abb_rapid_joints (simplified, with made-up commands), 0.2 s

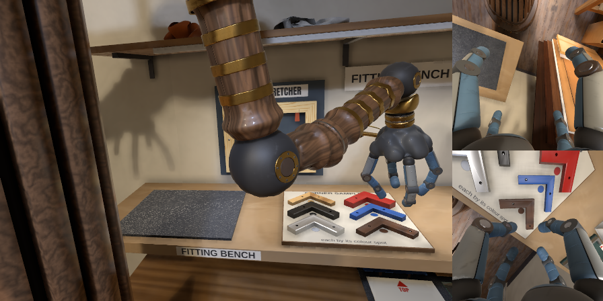R joints 76 6 -38 105 4 -98 47, 491 -584 145, 15 -12 -98, 9 -99 13, 68, tips 0 -44 178, 43 0 178, 0 44 179, -44 -1 178. L joints 99 61 -104 142 61 -105 23, 384 385 343, 0 0 -100, -95 32 0, 195, tips 0 110 179, 110 0 179, 0 -110 179, -110 0 179. Torso joints 672. Base. Camera -313 -398 465, 92 31 -25, 31 -95 -7
T_ROB_R: MoveAbsJ [75.8,5.6,-38.1,104.7,3.5,-98.1,47.5], v10, fine, tool0;
T_ROB_R: g_MoveTo 67.7;
T_ROB_R: Set_thumb [0.0,-43.6,178.4];
T_ROB_R: Set_index [43.3,0.5,178.5];
T_ROB_R: Set_middle [0.2,43.7,178.8];
T_ROB_R: Set_ring [-43.8,-0.5,178.5];
T_ROB_L: MoveAbsJ [99.3,60.7,-103.9,141.5,61.0,-104.9,23.4], v10, fine, tool0;
T_ROB_L: g_MoveTo 195.4;
T_ROB_L: Set_thumb [0.0,109.8,178.8];
T_ROB_L: Set_index [109.8,0.0,178.8];
T_ROB_L: Set_middle [0.0,-109.8,178.8];
T_ROB_L: Set_ring [-109.8,0.0,178.8];
Set_torso [671.5];
Set_base [0.0,0.0,0.0];

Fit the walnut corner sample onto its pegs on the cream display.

T_ROB_R: MoveAbsJ [77.2,0.0,-37.1,111.1,0.3,-95.2,44.0], v150, fine, tool0;
T_ROB_R: g_MoveTo 67.8;
T_ROB_R: Set_thumb [0.0,-43.1,178.4];
T_ROB_R: Set_index [43.4,0.4,178.4];
T_ROB_R: Set_middle [0.3,42.9,178.7];
T_ROB_R: Set_ring [-44.2,-0.4,178.5];
Set_base [-0.1,0.0,0.0];
